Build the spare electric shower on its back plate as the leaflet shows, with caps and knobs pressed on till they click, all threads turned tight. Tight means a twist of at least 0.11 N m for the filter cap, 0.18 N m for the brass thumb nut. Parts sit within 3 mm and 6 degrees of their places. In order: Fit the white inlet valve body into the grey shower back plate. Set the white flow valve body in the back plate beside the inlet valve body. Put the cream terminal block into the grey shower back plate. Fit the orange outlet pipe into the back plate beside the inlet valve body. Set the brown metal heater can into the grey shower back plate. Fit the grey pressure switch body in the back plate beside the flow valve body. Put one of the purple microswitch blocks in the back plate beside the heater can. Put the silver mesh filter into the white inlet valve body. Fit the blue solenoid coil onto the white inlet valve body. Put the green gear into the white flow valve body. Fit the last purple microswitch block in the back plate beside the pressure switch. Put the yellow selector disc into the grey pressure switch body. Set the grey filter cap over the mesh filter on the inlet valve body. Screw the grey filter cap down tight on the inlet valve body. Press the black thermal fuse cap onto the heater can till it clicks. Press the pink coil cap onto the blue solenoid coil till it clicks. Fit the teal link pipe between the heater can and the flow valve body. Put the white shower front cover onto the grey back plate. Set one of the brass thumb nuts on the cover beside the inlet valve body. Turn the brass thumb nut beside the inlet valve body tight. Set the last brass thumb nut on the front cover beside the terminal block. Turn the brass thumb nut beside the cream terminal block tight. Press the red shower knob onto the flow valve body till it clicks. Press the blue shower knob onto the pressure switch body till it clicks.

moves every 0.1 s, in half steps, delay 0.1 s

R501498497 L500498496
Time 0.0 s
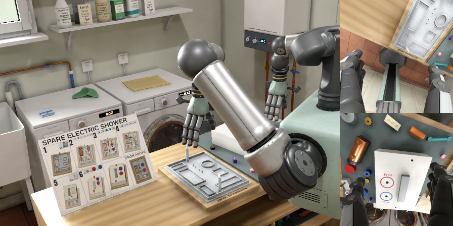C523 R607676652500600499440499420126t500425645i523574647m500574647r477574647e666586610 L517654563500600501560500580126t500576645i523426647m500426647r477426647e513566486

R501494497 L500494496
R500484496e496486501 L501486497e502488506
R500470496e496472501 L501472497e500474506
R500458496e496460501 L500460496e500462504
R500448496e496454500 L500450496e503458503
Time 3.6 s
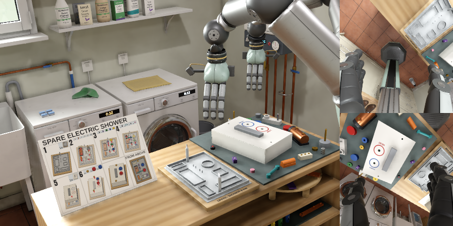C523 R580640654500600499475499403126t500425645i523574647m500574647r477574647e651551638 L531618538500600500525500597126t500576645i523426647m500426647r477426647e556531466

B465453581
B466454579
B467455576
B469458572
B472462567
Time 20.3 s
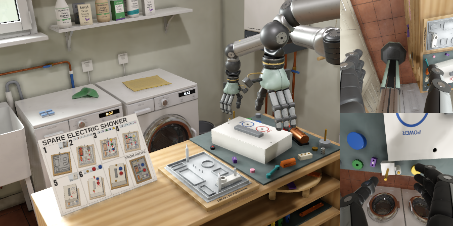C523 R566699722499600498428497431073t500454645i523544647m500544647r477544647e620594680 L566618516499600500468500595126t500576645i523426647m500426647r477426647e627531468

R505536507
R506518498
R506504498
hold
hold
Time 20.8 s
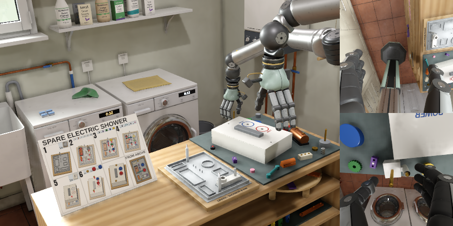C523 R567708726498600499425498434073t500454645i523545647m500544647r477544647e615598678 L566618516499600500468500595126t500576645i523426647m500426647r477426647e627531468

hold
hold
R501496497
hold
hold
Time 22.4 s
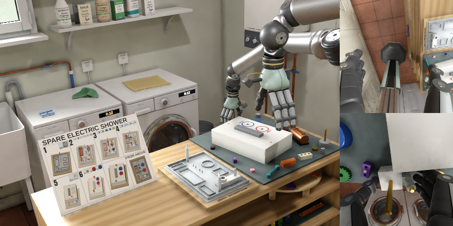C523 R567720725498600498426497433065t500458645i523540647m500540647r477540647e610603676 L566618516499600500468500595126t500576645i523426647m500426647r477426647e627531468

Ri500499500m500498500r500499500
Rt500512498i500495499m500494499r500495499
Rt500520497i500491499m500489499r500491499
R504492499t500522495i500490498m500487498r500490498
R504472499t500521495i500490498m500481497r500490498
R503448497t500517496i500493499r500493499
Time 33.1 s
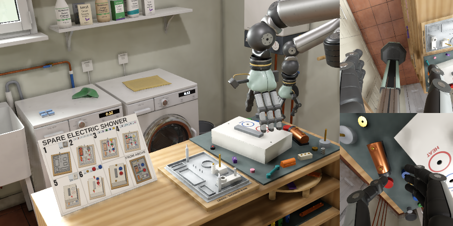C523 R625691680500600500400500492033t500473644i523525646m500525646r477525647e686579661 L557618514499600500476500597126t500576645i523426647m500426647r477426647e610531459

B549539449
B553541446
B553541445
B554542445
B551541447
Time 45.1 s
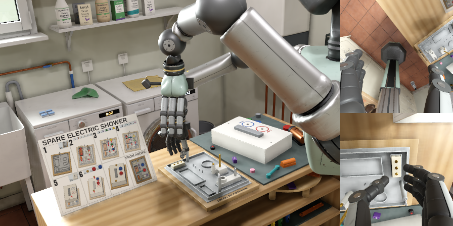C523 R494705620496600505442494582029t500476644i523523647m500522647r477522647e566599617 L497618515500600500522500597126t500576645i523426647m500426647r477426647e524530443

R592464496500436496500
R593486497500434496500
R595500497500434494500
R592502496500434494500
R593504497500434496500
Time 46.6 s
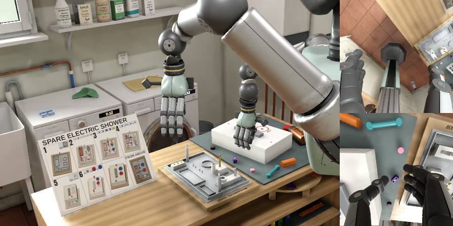C523 R570696620498600499438499421030t500475645i523523647m500523647r477523647e639598624 L497618515500600500522500598126t500576645i523426647m500426647r477426647e524531443

R596506499498432501500
R596506499500432500500
R593508497500434500500
R588516497498436501500e561488456 Le500502504
R587526498497438499500e551490460
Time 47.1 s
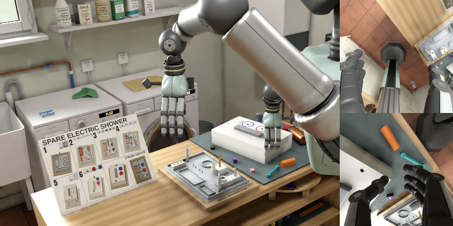C523 R593698620499600497489497401030t500475645i523523647m500523647r477523647e661594612 L497618515500600500522500598126t500576645i523426647m500426647r477426647e524531443

R574540498498448501500e533494473 Le501500504
R557550498498458501500e517498487
R533550498500476500500e498506501 Le504502505
R512540498500490500500e488510509
R504522499
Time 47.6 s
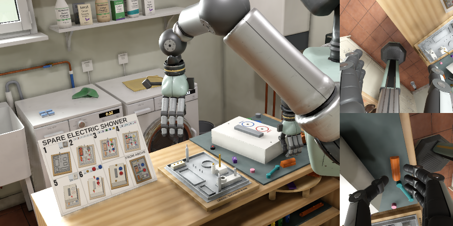C523 R612710620501600495537495407030t500475645i523523647m500523647r477523647e669594606 L497618515500600500522500597126t500576645i523426647m500426647r477426647e524531443

hold
hold
hold
hold
hold
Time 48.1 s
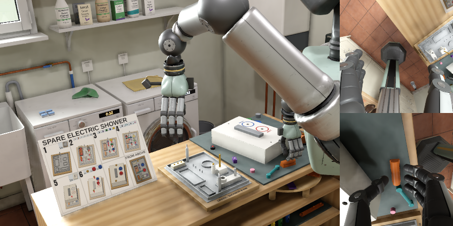C523 R612713620501600495538495408030t500475645i523523647m500523647r477523647e668594607 L497618515500600500522500598126t500576645i523426647m500426647r477426647e524531443

R499500498
hold
R499498498
hold
hold
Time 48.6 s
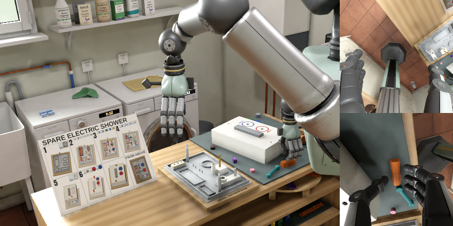C523 R612713621501600495538495408030t500475645i523523647m500523647r477523647e667594607 L497618515500600500522500598126t500576645i523426647m500426647r477426647e524531443

hold
R500516496502500499500
R500534496
R499532498
R502520499t500503500i500497500m500498500r500498500
R501510497t500506500i500494500m500494500r500494500
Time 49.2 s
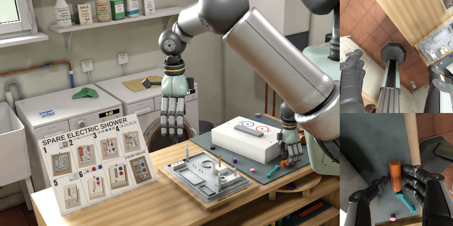C523 R612719620501600496538496408030t500475645i523523647m500523647r477523647e665596609 L497618515500600500522500598126t500576645i523426647m500426647r477426647e524531443

Rm500491500r500491500
R501498497502502499500t500506500i500494500m500495500r500494500 L502498495
Rt500506500i500494500m500494500r500494500
R501498497500500500500t500501500i500498500m500498500r500499500
Rt500508496i500496498m500495498r500495498
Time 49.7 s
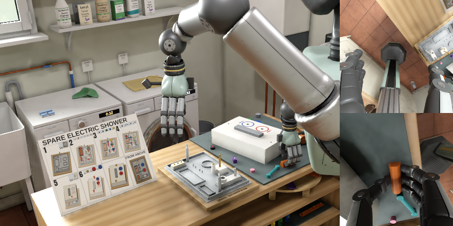C523 R612720620502600496537496407017t500481646i523516647m500516647r477516647e664596610 L497618515500600500522500598126t500576645i523426647m500426647r477426647e524531443

Rt500516492i500492496m500492496r500491496
R499494498t500522489i500489495m500489495r500489495
R494474496500502500500t500521490m500490496e509498495
R486452492500506500500t500520491r500489496e515494490
R455442483500520500500e493500505
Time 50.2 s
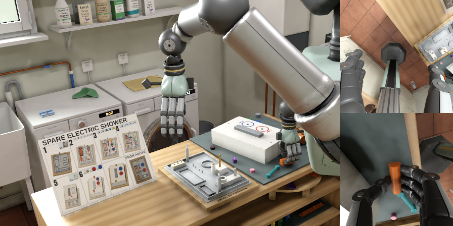C523 R611716620501600496536496407014t500483644i523515646m500515646r477515646e664596609 L497619515500600500522500597126t500576645i523426647m500426647r477426647e524531443

R421442472500532500500e467508525
R394450462500542500500e436512545
R383462456500548500500e414512555
R382468452500550500500e396506558
R387470448500548500500e385500553
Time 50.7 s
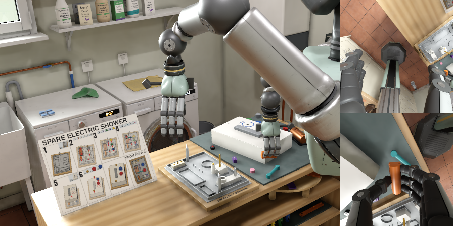C523 R586704611500600496502496400014t500483644i523515646m500515646r477515646e654597617 L497618515500600500522500598126t500576645i523426647m500426647r477426647e524531443

R387470442500550500500e373496549
R391472442500550500500
R390470440500550500500
R391470436500550500500
R394472433499550503500
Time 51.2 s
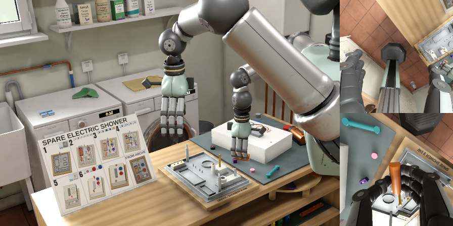C523 R558697598499600497462497408014t500483644i523515646m500515646r477515646e619596628 L497618515500600500522500598126t500576645i523426647m500426647r477426647e524531443

R396472432499550503500e366476490 Le498502505
R396470428498550501500
R399478429498550501500
R419520436498540501500
R441560451501530502500
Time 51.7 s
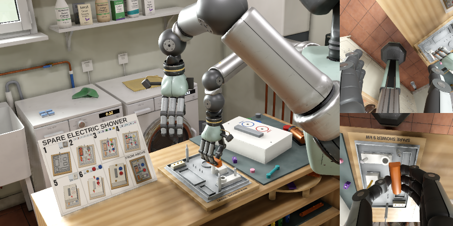C523 R529690579498600497424496435014t500483644i523515646m500515646r477515646e583590624 L497618515500600500522500597126t500576645i523426647m500426647r477426647e524530443

R469582473501518502500
R492586490e468540482
R504568500e486530490
R504548500e492520495
R504524499e493516494
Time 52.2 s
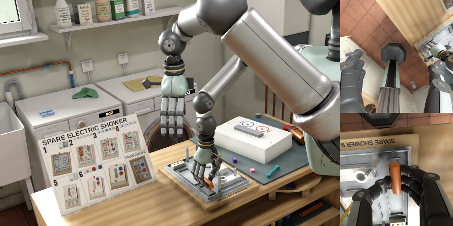C523 R521711572497600497416496447014t500483644i523515646m500515646r477515646e568599618 L497618515500600500522500597126t500576645i523426647m500426647r477426647e524530443

Re497506497
hold
hold
R502504499499500503500
R503508501500500504500
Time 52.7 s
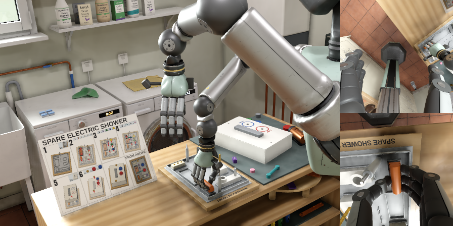C523 R521713572497600497416495446014t500483644i523515646m500515646r477515646e568601618 L497618515500600500522500598126t500576645i523426647m500426647r477426647e524530443

R503508501
R502508499
R501506497
R501504497
R501502497
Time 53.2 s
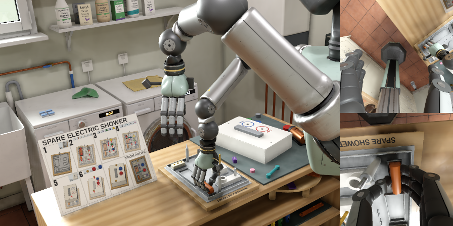C523 R521716572495600497416494446014t500483644i523515646m500515646r477515646e569602618 L497618515500600500522500598126t500576645i523426647m500426647r477426647e524530443

hold
hold
R501500497500498500500
R501504497t500515494i500492497m500492497r500492497
Rt500505498i500497499m500497499r500497499
Rt500499500i500501500m500501500r500501500
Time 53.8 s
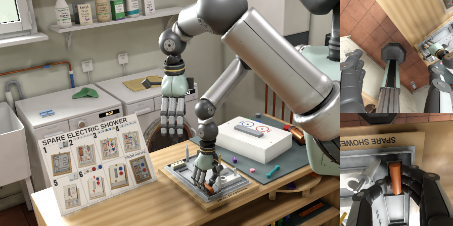C523 R521717572495600496416494446014t500483644i523515646m500515646r477515646e568603618 L497618515500600500522500598126t500576645i523426647m500426647r477426647e524530443

hold
Rt500499500i500501500m500501500r500501500
Ri500501500m500501500r500501500
Rt500497500i500503500m500503500r500503500
Rt500494500i500507500m500506500r500506500
Rt500493500i500506500
Rt500496500i500504500
R501494497t500499500i500501500
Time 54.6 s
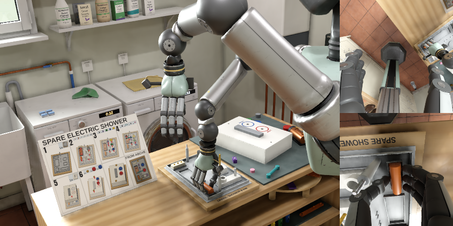C523 R521717572495600496416494446025t500477645i523521647m500520646r477520647e568603618 L497618515500600500522500598126t500576645i523426647m500426647r477426647e524530443

R501474497
R504448500
R517426511
R532414524500502500500t500498500i500502500m500503500r500503500
R558430547500506500500t500495500i500506500m500506500r500506500
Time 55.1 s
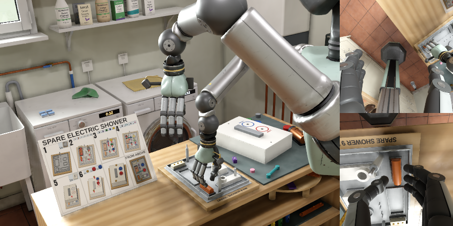C523 R522707574495600496416494446030t500475645i523523647m500523646r477522647e573598620 L497618515500600500522500598126t500576645i523426647m500426647r477426647e524530443

R581452568500508500500t500491500i500509500m500509500r500509500e609476536
R593476578499506498500t500489500i500511500m500511500r500511500
R596490580501506497500
R596498580501508497500
R594498580501508497500
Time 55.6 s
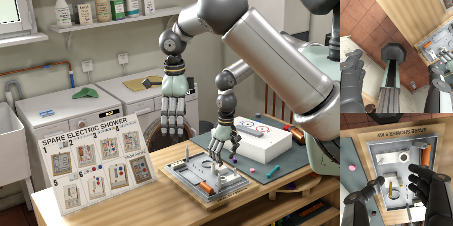C523 R543696592495600497413494451050t500466645i523533647m500534646r477533647e604594629 L498618515500600500522500597126t500576645i523426647m500426647r477426647e524531443

R593498578501508497500
R596498580502508499500i500501500r500501500
R596498580502508499500e612514467
R599498583499508498500e601514462
R596498580499508498500e585496464
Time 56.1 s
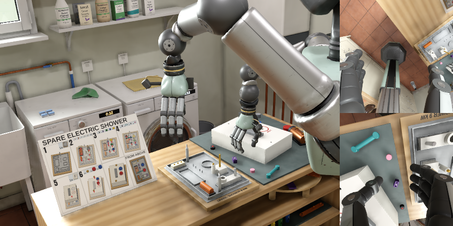C523 R568696615496600498410495457055t500463645i523536647m500535646r477535647e639597623 L497618515500600500522500598126t500576645i523426647m500426647r477426647e524531442

R596498582502508499500
R595496582504508499500
R591496579502508499500
R596498580501508497500e539496473 Le500498504
R594498580502506499500e529498481
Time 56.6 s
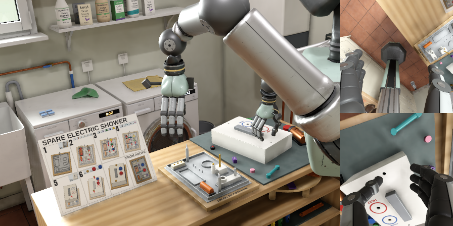C523 R594695638496600498407495464055t500463645i523536647m500536646r477536647e659595613 L497618515500600500522500597126t500576645i523426647m500426647r477426647e524531443

R596498582502508499500e520494486
R596498580502508499500e512494491
R594498580502508499500e501492502
R593500578501508497500e488496509
R592510577501508497500
